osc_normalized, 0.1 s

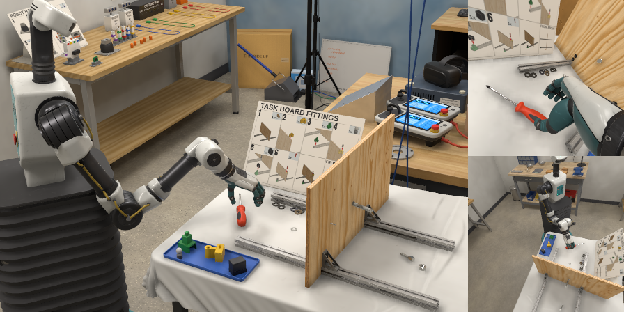R 554 -222 829, 4 17 -98, 97 -24 0, 56, tips 15 11 124, 21 82 125, 4 83 126, -12 83 122, -28 85 109. Base. Camera -103 -1890 1853, 32 84 -44, 93 -37 -3

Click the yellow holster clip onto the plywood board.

[0.001, 0.000, 0.005, 0.000, 0.000, 0.000, -0.17, 0.000, 0.000, 0.000, 0.000, 0.000, 0.000, 0.000, 0.000, 0.000, 0.000, 0.000, 0.000, 0.000, 0.000, 0.000, 0.000, 0.000, 0.000]
